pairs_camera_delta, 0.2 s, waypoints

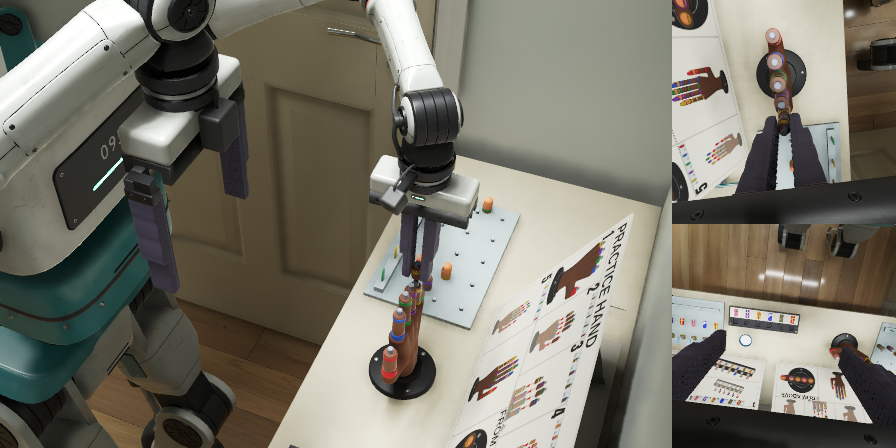R -130 5 873, 1 71 70, 40 -65 65, 128. L 111 59 1217, 1 71 71, -92 -27 28, 14. Base. Camera 1094, -1 -71 -70

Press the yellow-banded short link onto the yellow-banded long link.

L: position x=+0 y=+6 z=+6 rotation rx=+0.1 ry=+0.0 rz=+0.0 grip=-14
